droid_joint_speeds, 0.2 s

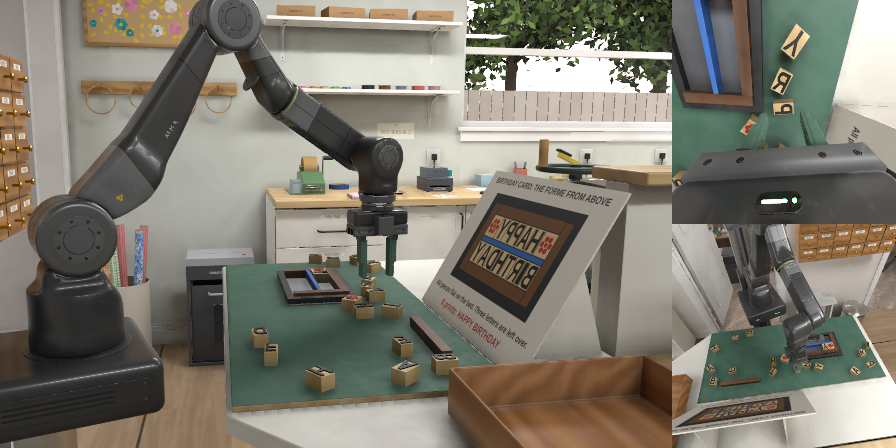R joints -4 44 77 0 59 -77, 609 -26 71, 0 0 -100, 99 -16 0, 46. Torso joints 482. Camera -27 -1054 355, 46 87 -16, 88 -47 0

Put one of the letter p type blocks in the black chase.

[0.00, 0.02, 0.04, 0.00, -0.07, 0.02, 0.58, 0.000]
